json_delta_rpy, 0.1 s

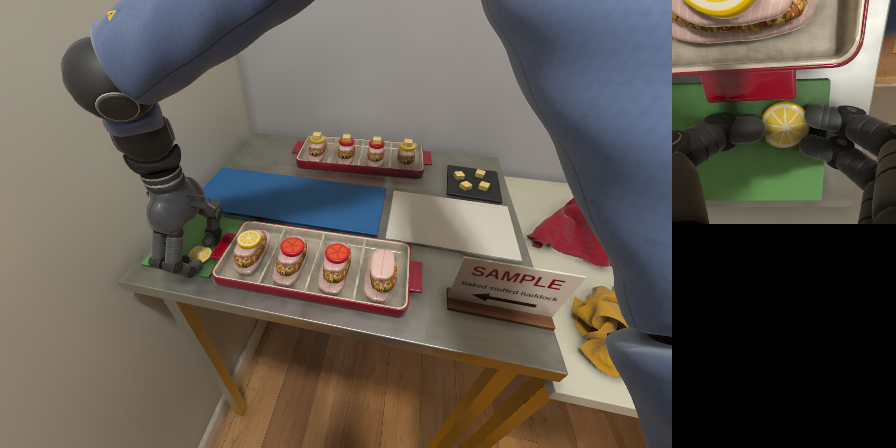R 575 253 13, 2 -1 -100, -93 36 -3, 32, tips 0 -28 158, 15 27 160, -15 26 160. Base. Head -2 41. Camera 139 -4 475, 75 -3 -66, -4 -100 0

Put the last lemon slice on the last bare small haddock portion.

{"arm": {"position": {"x": 0.1, "y": 0.1, "z": 3.9}, "grip": 0.20}}
